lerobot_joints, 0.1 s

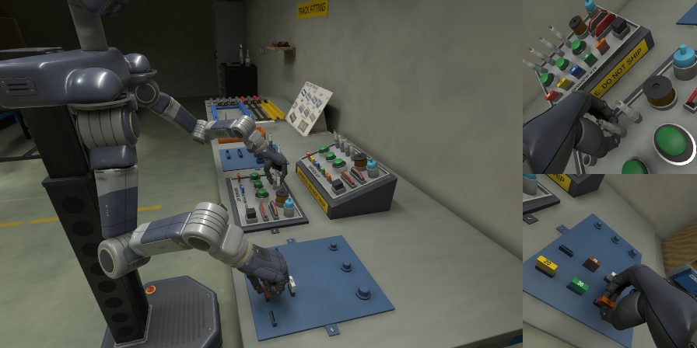R joints 91 20 -47 106 39 -88 -32, 381 -438 32, -1 1 -100, 100 -1 -1, 11, tips 15 33 124, 24 59 125, 7 60 125, -10 40 66, -21 39 59. L joints 22 47 -72 92 20 -77 45, 529 22 39, 0 -2 -100, -98 20 -1, 12, tips 14 -30 124, 24 -60 125, 6 -55 125, -10 -43 56, -22 -42 51. Torso joints 600. Base. Camera 286 -843 544, 19 86 -47, 98 -22 -1
{"right_j1.pos": 91.4, "right_j2.pos": 20.5, "right_j3.pos": -47.1, "right_j4.pos": 105.7, "right_j5.pos": 38.6, "right_j6.pos": -88.5, "right_j7.pos": -32.1, "right_grip.pos": 12, "right_thumb_x.pos": 14.9, "right_thumb_y.pos": 33.2, "right_thumb_z.pos": 124.2, "right_index_x.pos": 23.5, "right_index_y.pos": 59.2, "right_index_z.pos": 125.4, "right_middle_x.pos": 6.6, "right_middle_y.pos": 60.0, "right_middle_z.pos": 124.8, "right_ring_x.pos": -10.1, "right_ring_y.pos": 40.4, "right_ring_z.pos": 66.0, "right_little_x.pos": -21.3, "right_little_y.pos": 38.6, "right_little_z.pos": 59.1, "left_j1.pos": 22.4, "left_j2.pos": 47.1, "left_j3.pos": -71.7, "left_j4.pos": 92.1, "left_j5.pos": 20.4, "left_j6.pos": -77.2, "left_j7.pos": 44.8, "left_grip.pos": 13, "left_thumb_x.pos": 14.4, "left_thumb_y.pos": -30.4, "left_thumb_z.pos": 124.3, "left_index_x.pos": 24.1, "left_index_y.pos": -60.3, "left_index_z.pos": 125.4, "left_middle_x.pos": 5.8, "left_middle_y.pos": -55.3, "left_middle_z.pos": 125.3, "left_ring_x.pos": -10.1, "left_ring_y.pos": -43.3, "left_ring_z.pos": 55.7, "left_little_x.pos": -21.8, "left_little_y.pos": -41.7, "left_little_z.pos": 51.0, "t1.pos": 600.1, "forward.pos": 0.0, "left.pos": 0.0, "turn_left.pos": 0.0}

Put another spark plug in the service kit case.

{"right_j1.pos": 91.5, "right_j2.pos": 20.5, "right_j3.pos": -47.0, "right_j4.pos": 105.7, "right_j5.pos": 38.6, "right_j6.pos": -88.5, "right_j7.pos": -32.1, "right_grip.pos": 4, "right_thumb_x.pos": 14.9, "right_thumb_y.pos": 37.3, "right_thumb_z.pos": 124.2, "right_index_x.pos": 23.6, "right_index_y.pos": 54.1, "right_index_z.pos": 125.4, "right_middle_x.pos": 6.6, "right_middle_y.pos": 55.9, "right_middle_z.pos": 124.8, "right_ring_x.pos": -10.2, "right_ring_y.pos": 40.4, "right_ring_z.pos": 65.3, "right_little_x.pos": -20.8, "right_little_y.pos": 38.7, "right_little_z.pos": 58.7, "left_j1.pos": 22.5, "left_j2.pos": 47.1, "left_j3.pos": -71.7, "left_j4.pos": 92.2, "left_j5.pos": 20.4, "left_j6.pos": -77.3, "left_j7.pos": 44.8, "left_grip.pos": 21, "left_thumb_x.pos": 14.4, "left_thumb_y.pos": -25.4, "left_thumb_z.pos": 124.3, "left_index_x.pos": 24.1, "left_index_y.pos": -65.7, "left_index_z.pos": 125.4, "left_middle_x.pos": 5.8, "left_middle_y.pos": -62.3, "left_middle_z.pos": 125.2, "left_ring_x.pos": -10.2, "left_ring_y.pos": -43.0, "left_ring_z.pos": 56.6, "left_little_x.pos": -21.1, "left_little_y.pos": -40.8, "left_little_z.pos": 51.8, "t1.pos": 600.1, "forward.pos": 0.0, "left.pos": 0.0, "turn_left.pos": 0.0}
